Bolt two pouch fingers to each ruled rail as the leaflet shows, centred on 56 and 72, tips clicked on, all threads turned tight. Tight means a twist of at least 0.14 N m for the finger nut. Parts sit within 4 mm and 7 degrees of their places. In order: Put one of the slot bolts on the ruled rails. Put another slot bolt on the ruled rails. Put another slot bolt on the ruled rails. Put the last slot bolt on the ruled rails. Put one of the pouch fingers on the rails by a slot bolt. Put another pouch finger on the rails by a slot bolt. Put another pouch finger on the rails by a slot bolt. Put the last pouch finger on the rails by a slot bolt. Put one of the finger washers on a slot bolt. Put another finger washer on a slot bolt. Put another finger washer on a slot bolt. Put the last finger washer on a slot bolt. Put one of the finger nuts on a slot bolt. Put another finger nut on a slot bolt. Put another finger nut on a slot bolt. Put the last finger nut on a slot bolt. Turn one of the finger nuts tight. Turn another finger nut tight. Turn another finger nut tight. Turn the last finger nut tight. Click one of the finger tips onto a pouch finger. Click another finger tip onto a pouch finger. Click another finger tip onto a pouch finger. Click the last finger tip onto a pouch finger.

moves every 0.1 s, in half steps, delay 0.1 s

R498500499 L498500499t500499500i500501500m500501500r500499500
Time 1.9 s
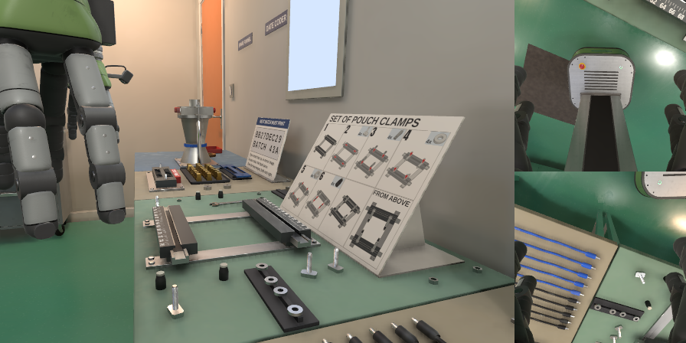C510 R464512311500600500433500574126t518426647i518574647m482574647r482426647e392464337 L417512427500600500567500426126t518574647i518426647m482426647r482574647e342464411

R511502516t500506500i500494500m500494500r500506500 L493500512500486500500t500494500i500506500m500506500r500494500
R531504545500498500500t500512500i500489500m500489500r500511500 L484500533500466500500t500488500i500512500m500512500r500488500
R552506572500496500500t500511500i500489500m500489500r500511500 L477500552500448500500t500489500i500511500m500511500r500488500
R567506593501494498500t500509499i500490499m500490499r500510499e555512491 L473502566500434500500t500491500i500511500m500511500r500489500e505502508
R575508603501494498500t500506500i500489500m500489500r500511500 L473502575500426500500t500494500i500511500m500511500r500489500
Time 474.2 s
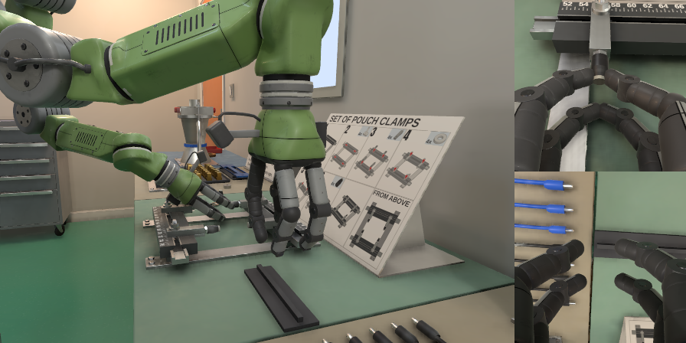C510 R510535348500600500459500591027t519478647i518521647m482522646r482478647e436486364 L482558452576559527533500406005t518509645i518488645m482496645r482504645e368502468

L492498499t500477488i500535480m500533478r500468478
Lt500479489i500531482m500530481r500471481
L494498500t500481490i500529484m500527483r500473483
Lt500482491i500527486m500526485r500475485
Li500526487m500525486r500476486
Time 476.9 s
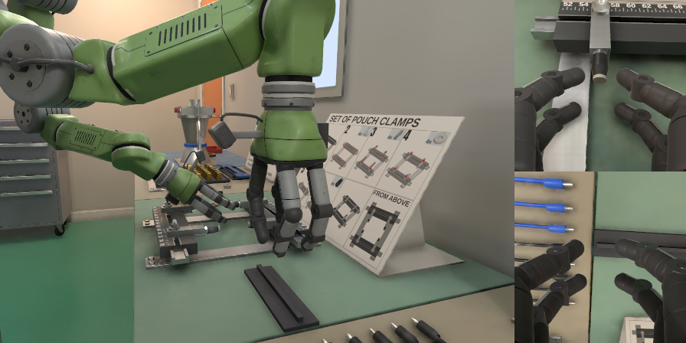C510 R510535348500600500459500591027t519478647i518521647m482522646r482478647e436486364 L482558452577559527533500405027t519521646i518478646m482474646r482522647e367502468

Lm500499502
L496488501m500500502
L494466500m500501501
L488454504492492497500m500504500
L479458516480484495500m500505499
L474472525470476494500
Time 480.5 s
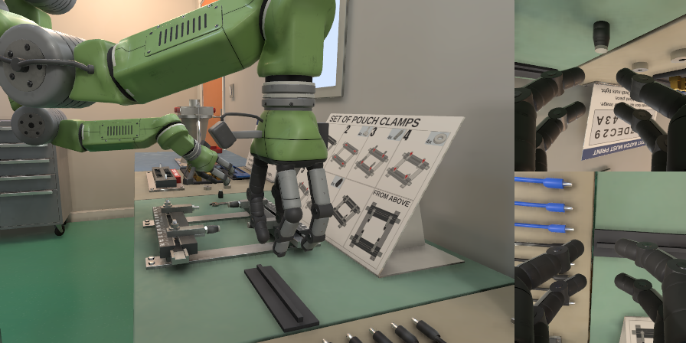C510 R510535348500600500459500591027t519478647i518521647m482522646r482478647e436486364 L475549513546559566418499557027t519521646i518478646m482478647r482522647e369508462

L498498499500500500500
hold
hold
L497502501
L500516500
L500530500
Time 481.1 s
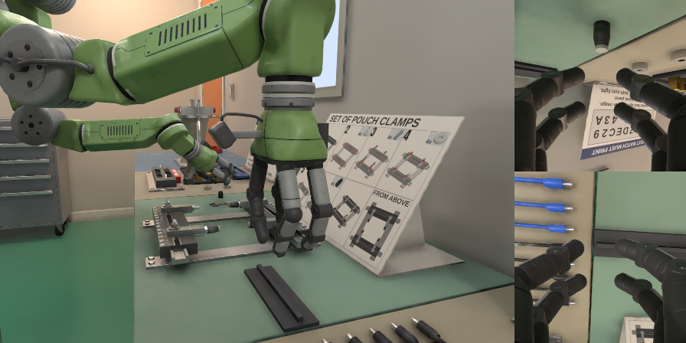C510 R510535348500600500459500591027t519478647i518521647m482522646r482478647e436486364 L475549513546559567418500557027t519521646i518478646m482478647r482522647e369508462

L498536499
L497530501
L498518499
hold
hold
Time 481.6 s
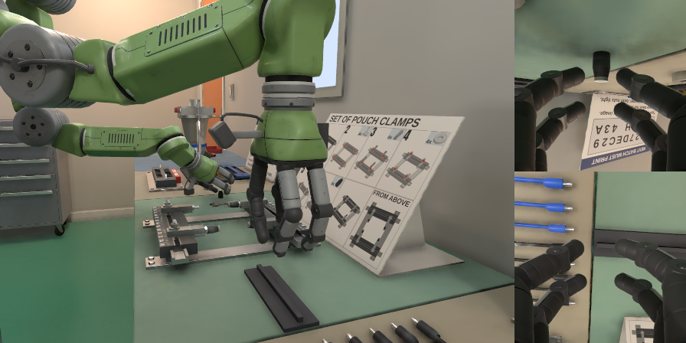C510 R510535348500600500459500591027t519478647i518521647m482522646r482478647e436486364 L475557513546559567418500557027t519521646i518478646m482478647r482522647e370509462

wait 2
L497498501t500496501i500504501m500505500r500494500
hold
L497500501t500495500i500505500m500505500
L497500501t500494500i500506500m500505500r500494500
Lt500494500i500506500m500505500r500494500
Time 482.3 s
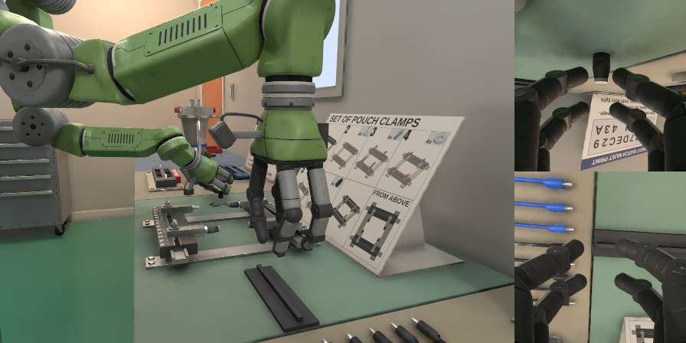C510 R510535348500600500459500591027t519478647i518521647m482522646r482478647e436486364 L475557513546559567418500557020t519517647i518482647m482483647r482517647e370509462

Lt500495500i500505500m500505500r500494500
Lt500494500i500506500m500505500r500494500
Lt500499499i500501499m500505500r500494500
Lt500500499m500505500r500494500
Lm500505500
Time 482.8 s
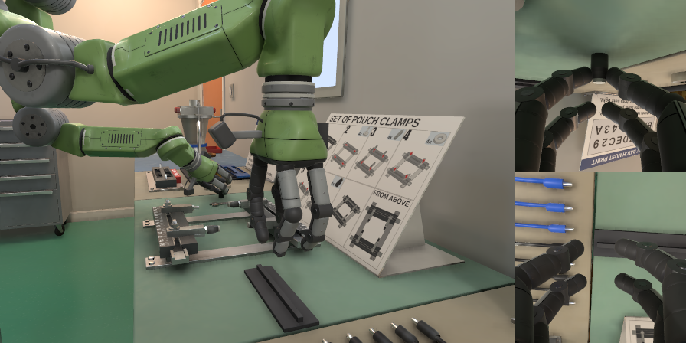C510 R510535348500600500459500591027t519478647i518521647m482522646r482478647e436486364 L475557513546559567418500557010t519512648i518485648m482490647r482509647e370509462

Lt500497499i500504499m500502499r500498499
Lt500494498i500509497m500506497r500494496
Lt500493498i500510497m500507497r500492496
Lm500506497
Lm500506497
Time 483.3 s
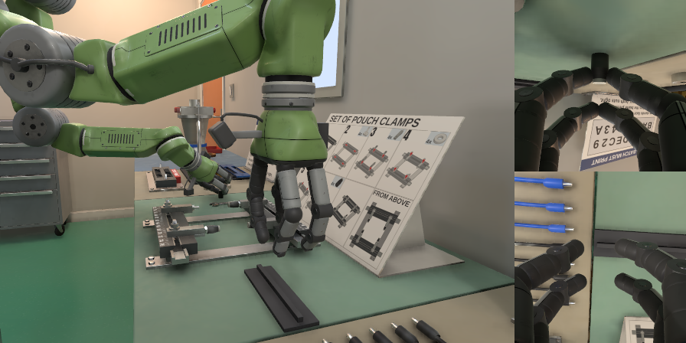C510 R510535348500600500459500591027t519478647i518521647m482522646r482478647e436486364 L475557513546559567418500557009t519512647i518486647m482493646r482505646e370509462

Lm500507497
Lt500494497i500510496
Lt500493497r500492496
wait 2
L498486499i500511496m500508496
L498460499499500502500r500492496
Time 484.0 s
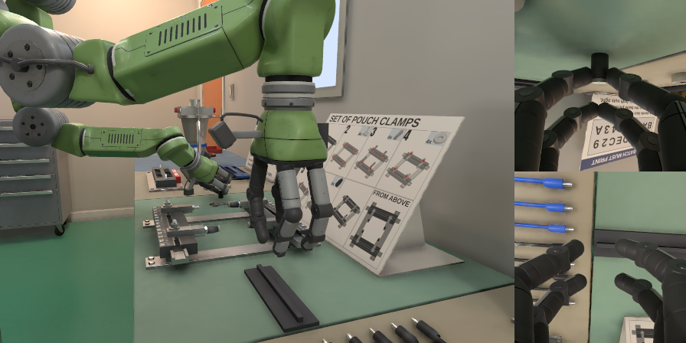C510 R510535348500600500459500591027t519478647i518521647m482522646r482478647e436486364 L475557513546559567418500557009t519511647i518486647m482493646r482505646e370509462

L500436487491500514500r500491496
L504420465480500533500t500492497m500509496
L511424440469502551500i500513495m500510496r500490496
L515438422465508558500t500491496i500514494m500511495r500489494
L513460409462514561500t500490496i500515494m500512495r500488494
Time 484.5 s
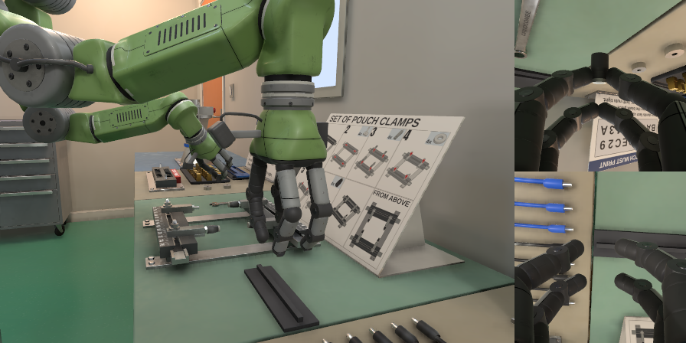C510 R510535348500600500459500591027t519478647i518521647m482522646r482478647e436486364 L475542506533574558419490558009t519511647i518487647m482493646r482505646e379506463

L512478400459520562500
L512492394458524559500
L509500391457526557500
L508506388455526556500
L508510388451524555500
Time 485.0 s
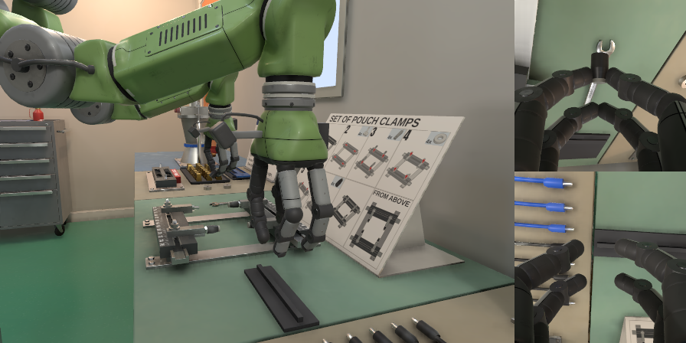C510 R510535348500600500459500591027t519478647i518521647m482522646r482478647e436486364 L477538482498596529438476575008t519511647i518487647m482493646r482504646e406494463

L506518394450522552500
L504528404447518549500
L501544430451514542500
L499564466463508532500e586470509
L495570490476502519500e566470511
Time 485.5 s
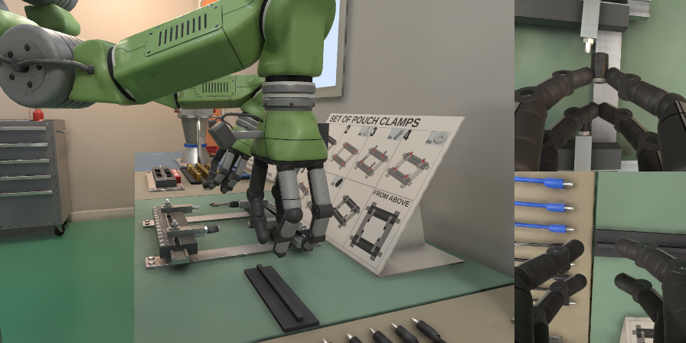C510 R510535348500600500459500591027t519478647i518521647m482522646r482478647e436486364 L478543454456589492464490593008t519511647i518487647m482493646r482504646e431480462

L497560497487498508500
L496540501
L497516501
L496504501
hold
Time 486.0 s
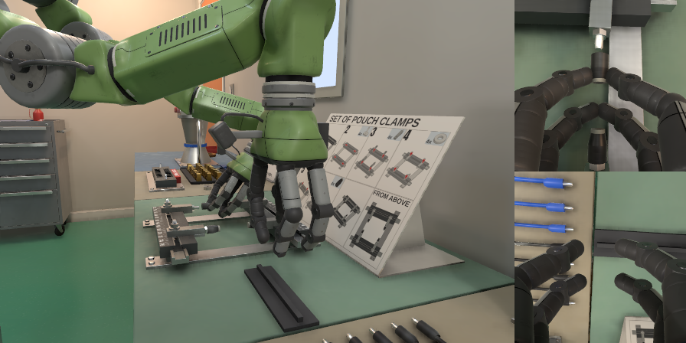C510 R510535348500600500459500591027t519478647i518521647m482522646r482478647e436486364 L478557451444580481467500594008t519511647i518487647m482493646r482504646e441477463

hold
hold
L494500498501504498500t500489495i500517493m500514493r500486493
L492500493501506498500t500485492i500523489m500520489r500480489
L494498494501506498500t500484492i500524488
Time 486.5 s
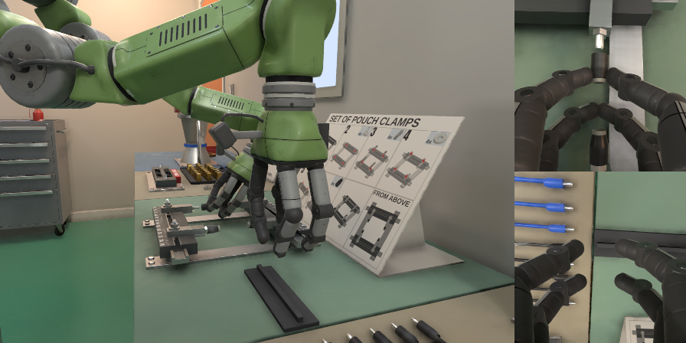C510 R510535348500600500459500591027t519478647i518521647m482522646r482478647e436486364 L478557451444581482468500595008t519511647i518487647m482493646r482504646e440478463

L496496499m500521489r500479488
hold
hold
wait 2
L492498499
L486498497
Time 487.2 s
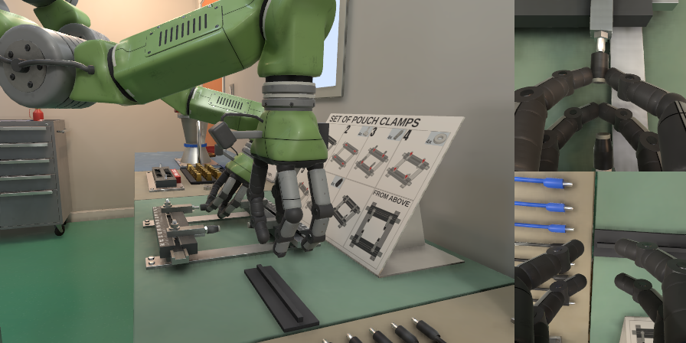C510 R510535348500600500459500591027t519478647i518521647m482522646r482478647e436486364 L477557450445581483470500595007t519510646i518487647m482494645r482504646e440478462

L484498498
L486498497
L488498498
L490500499
hold
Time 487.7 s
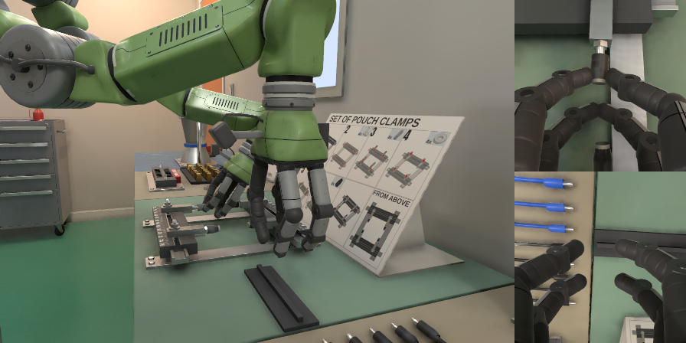C510 R510535348500600500459500591027t519478647i518521647m482522646r482478647e436486364 L475557449445582483470500595007t518510646i518487647m482494645r482504646e437479462

hold
Lt500480490i500530484m500526485r500474484
Lt500468479i500546466m500541467r500459466
Lt500460469i500554450m500549451r500451449
Lt501460468i500554449m500549450r500451448
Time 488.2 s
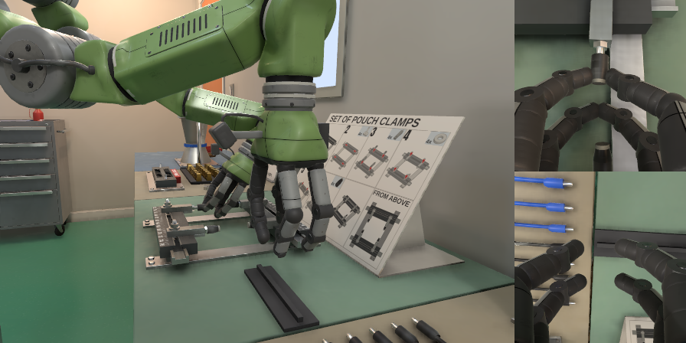C510 R510535348500600500459500591027t519478647i518521647m482522646r482478647e436486364 L475557449445582483470500595006t518510646i518487646m482494645r482503645e437479462

L486502497t501461469
L482504498t501462470
L476506496i500555448
L475506493
L471508492
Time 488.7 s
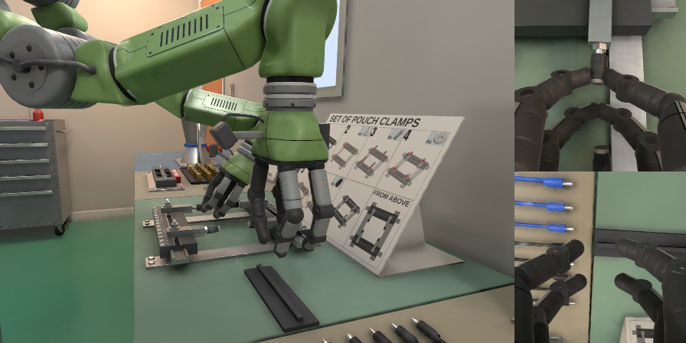C510 R510535348500600500459500591027t519478647i518521647m482522646r482478647e436486364 L475557449445582483470500595005t518508645i518487646m482494645r482503645e435480462

L468508493
L468508493
hold
hold
hold
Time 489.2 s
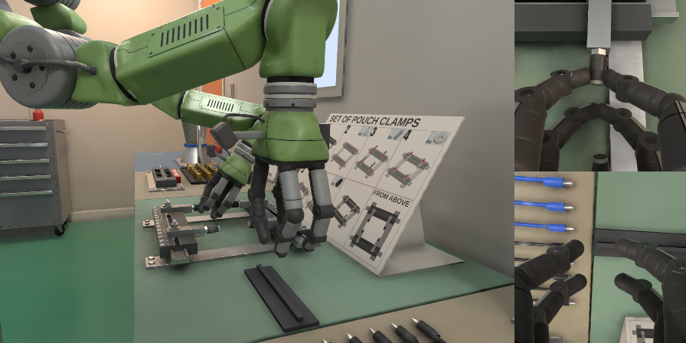C510 R510535348500600500459500591027t519478647i518521647m482522646r482478647e435486364 L473557449445582483470500595005t518508644i518486646m482494645r482503645e433481461

L485504495t501464473i500554453m500548454r500453453
L492502497t501468478i500549462m500543463r500457462
L498500499t500473484i500543471m500538472r500463471
L503498503t500478488i500537478m500532479r500468478
L503498503t500480490i500534481m500529482r500471481
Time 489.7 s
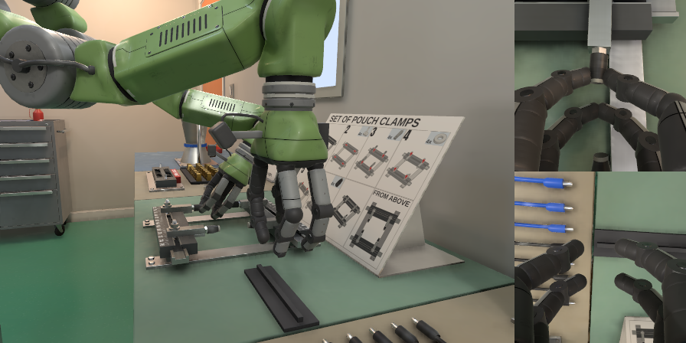C510 R510535348500600500459500591027t519478647i518521647m482522646r482478647e435486364 L473557449445581483470500595005t519508644i518486646m482494645r482503645e435481462

Lt500481490i500531483m500527484r500474483
L501498503t500482491i500529484m500525485r500475484
L501498503t500483491i500528485m500524486r500476485
L497500501t500483492i500527486m500523487r500477486
hold
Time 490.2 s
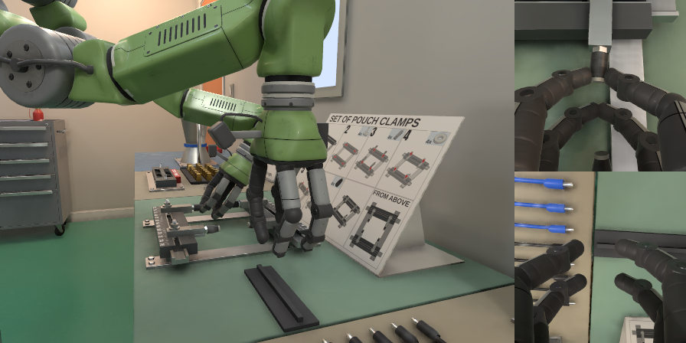C510 R510535348500600500459500591027t519478647i518521647m482522646r482478647e436486364 L474557449444581483470500595006t519509646i518487647m482494645r482503645e436480462

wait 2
Lt500485493i500523489m500520489r500480489
Lt500494497i500510496m500509496r500491496
Lt500501500i500499500m500499500r500501500
Lt500501500m500498500r500502500
Lt500502500i500499500m500498500r500503500
Lt500502500i500499500m500498500
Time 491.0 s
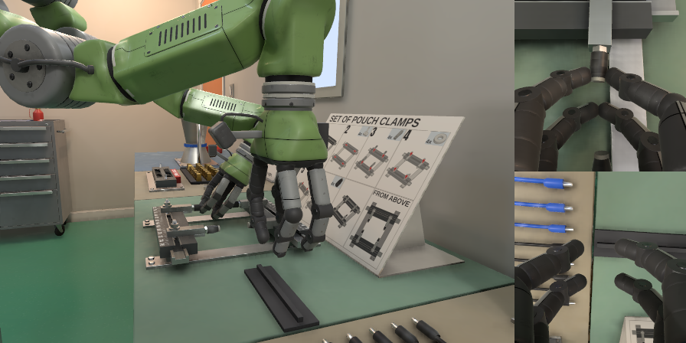C510 R510535348500600500459500591027t519478647i518521647m482522646r482478647e436486364 L474557449444581483470500595011t519511646i518485647m482492646r482506646e436480462

L497498501t500504500i500496500m500495500r500505500
Lt500509500i500491499m500488500r500514500
Li500493499
Li500497500
Li500501500m500497501
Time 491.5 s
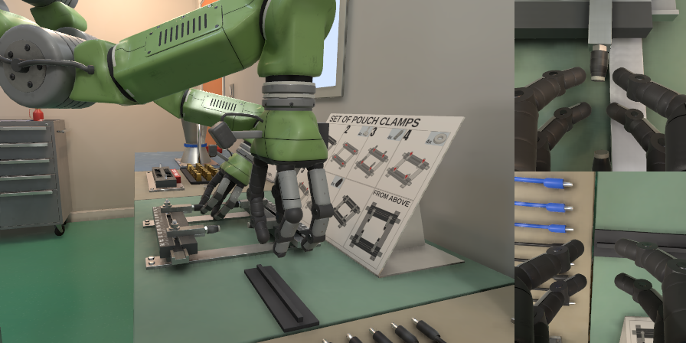C510 R510535348500600500459500591027t519478647i518521647m482522646r482478647e436486364 L474557449445581483470500595023t519518646i518479647m482484646r482514646e436480462

hold
Li500501500
hold
L497496501
L499480502
L502462505
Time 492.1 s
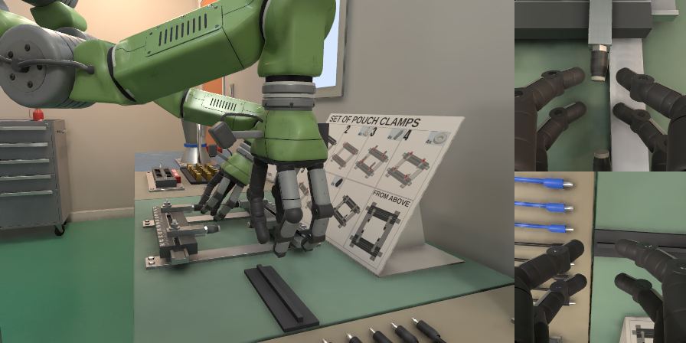C510 R510535348500600500459500591027t519478647i518521647m482522646r482478647e436486364 L474557449444581483470500595027t519521646i518478647m482479647r482521646e436480462

L494450530499500496500
L479452560501500490500
L466462590503500484500
L458474606507502481500
L454482613507502481500
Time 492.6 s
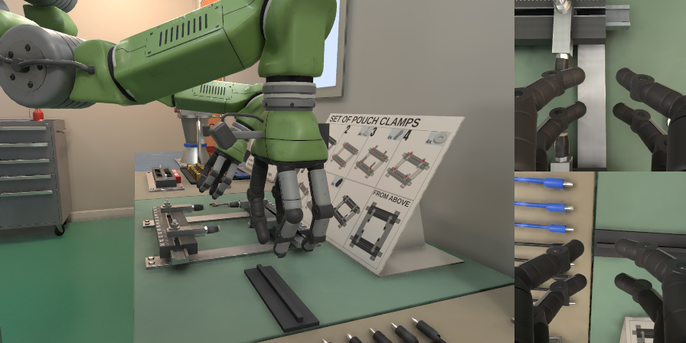C510 R510535348500600500459500591027t519478647i518521647m482522646r482478647e436486364 L471546463452586484470501595027t519521646i518478647m482479647r482521646e427476466

L456482612507502481500
L458482612507502481500
Re502502501 L457484614507504481500e441494522
L456484612507504481500
L456484612507502479500
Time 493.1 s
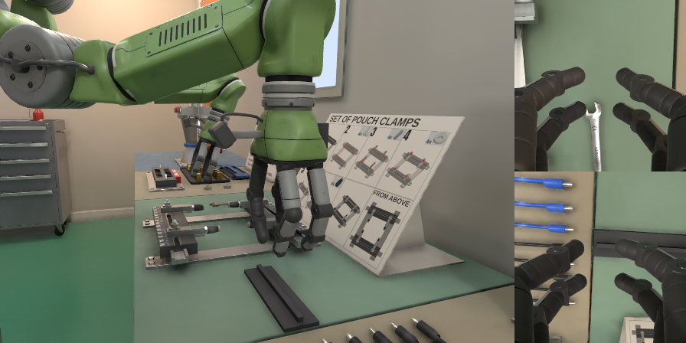C510 R510535348500600500459500591027t519478647i518521647m482522646r482478647e436486364 L461542489467594489472502596027t519521646i518478647m482479647r482521646e408476473

L454484613507502479500
L454482613509502480500e463512515
L456482612509502480500e471512517
Re502502501 L456484612509502482500e476512519
Re502496501 L458484606507502481500e483506524
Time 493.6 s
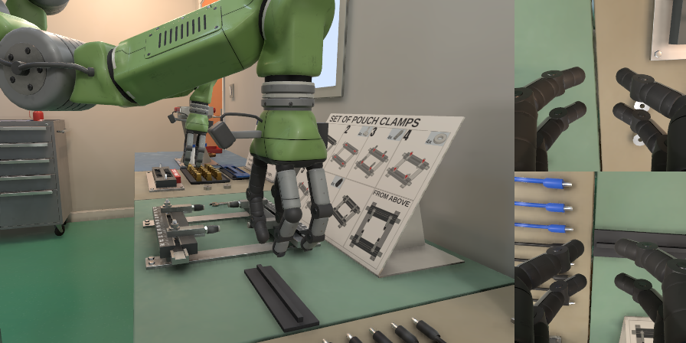C510 R510535348500600500459500591027t519478647i518521647m482522646r482478647e436487364 L450538521487599495474501596027t519521646i518478647m482479647r482521646e397478477

L461486599506502483500
L468488580507502486500
L476490557506502489500
L486494529
L494496511
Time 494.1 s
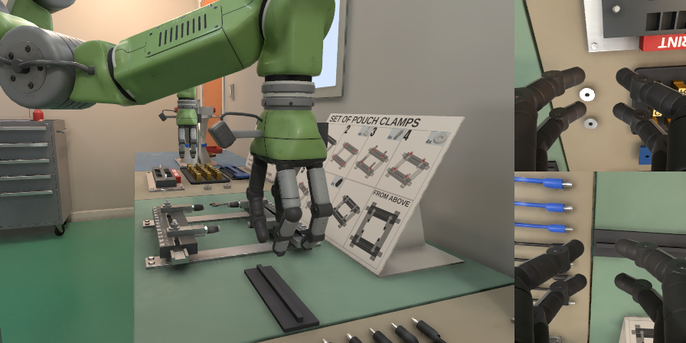C510 R510535348500600500459500591027t519478647i518521647m482522646r482478647e436486364 L442535542500600499475501597027t519521646i518478647m482479647r482521646e394479482

hold
hold
L499500497
hold
L498500499
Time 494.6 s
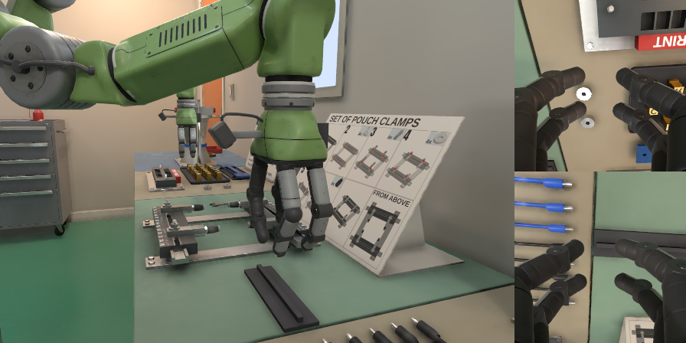C510 R510535348500600500459500591027t519478647i518521647m482522646r482478647e436486364 L442534543500600500475500597027t519521646i518478647m482479647r482521646e394479483

hold
hold
hold
hold
hold
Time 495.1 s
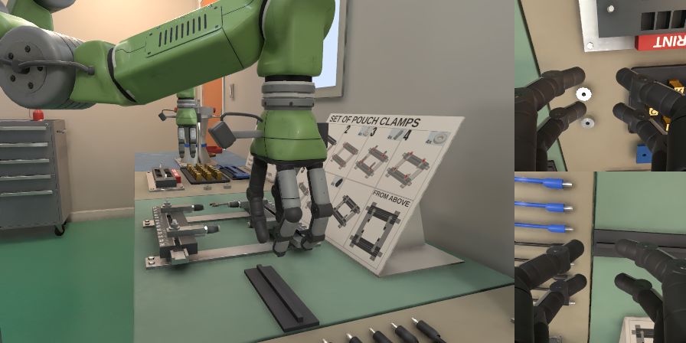C510 R510535348500600500459500591027t519478647i518521647m482522646r482478647e436486364 L442535543500600500475500597027t519521646i518478647m482479647r482521646e394479483

hold
hold
hold
hold
hold
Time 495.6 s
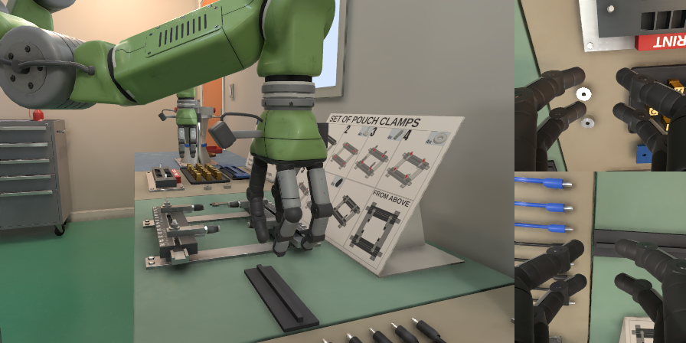C510 R510535348500600500459500591027t519478647i518521647m482522646r482478647e436486364 L442535543500600500475500597027t519521646i518478647m482479647r482521646e394479483

done
